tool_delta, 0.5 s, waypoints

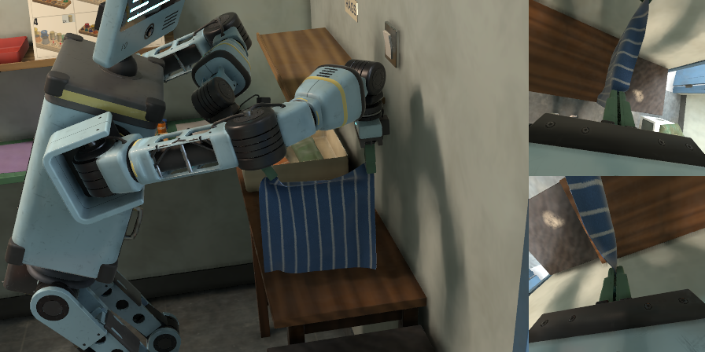R 181 707 1410, 6 100 -1, 0 1 100, 2. L -40 703 1404, 53 84 -15, 13 -25 -96, 2. Base. Camera 994, -3 45 89, 100 8 0

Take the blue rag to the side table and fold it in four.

R500500500500500500498 L500500500500500500499 B500500500
